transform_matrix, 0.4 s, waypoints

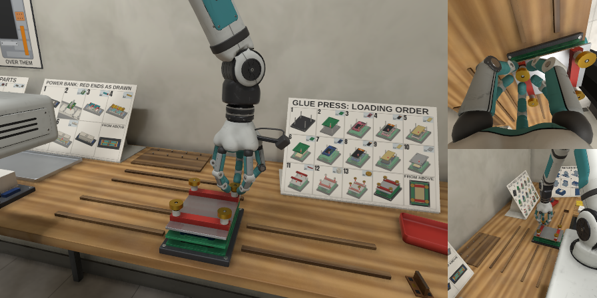R 328 -399 100, 0 0 -100, -33 95 0, 34, tips 0 -25 146, 24 -8 147, 15 20 146, -15 20 146, -24 -8 147. Base. Camera -199 -474 361, 93 19 -32, 21 -98 4
matrix: -0.945 -0.326 0.002 0.328 -0.326 0.945 0.001 -0.399 -0.002 0.000 -1.000 0.100; gripper: 0.034; thumb: 0.000 -0.025 0.146; index: 0.024 -0.008 0.147; middle: 0.015 0.020 0.146; ring: -0.015 0.020 0.146; little: -0.024 -0.008 0.147
base: 0.000 0.000 0.000

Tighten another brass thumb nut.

matrix: -0.930 -0.369 0.002 0.328 -0.369 0.930 0.002 -0.399 -0.002 0.001 -1.000 0.096; gripper: 0.024; thumb: 0.000 -0.019 0.146; index: 0.018 -0.006 0.147; middle: 0.011 0.016 0.146; ring: -0.012 0.017 0.146; little: -0.018 -0.005 0.147
